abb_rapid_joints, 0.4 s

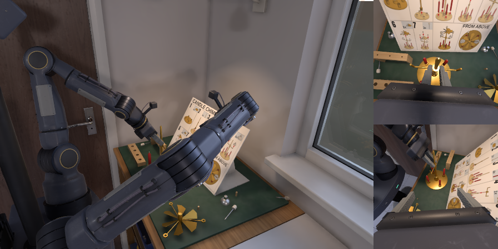R joints 0 52 39 49 -2 91 -82, 535 26 284, -29 66 -70, 91 40 0, 110. L joints 34 2 45 127 -58 28 51, 446 210 181, 60 0 -80, 0 -100 0, 17. Torso joints 498. Base. Camera 133 -667 717, 40 80 -44, 90 -44 2
T_ROB_R: MoveAbsJ [-0.5,51.9,39.5,49.4,-1.9,90.8,-81.9], vmax, fine, tool0;
T_ROB_R: g_MoveTo 109.8;
T_ROB_L: MoveAbsJ [33.8,2.1,44.9,126.7,-58.5,28.4,51.0], vmax, fine, tool0;
T_ROB_L: g_MoveTo 17.2;
Set_torso [497.7];
Set_base [0.0,0.0,0.0];

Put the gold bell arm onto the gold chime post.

T_ROB_L: MoveAbsJ [33.8,2.1,44.9,126.7,-58.4,28.4,50.9], vmax, fine, tool0;
T_ROB_L: g_MoveTo 30.2;
Set_base [-0.1,-0.2,0.0];
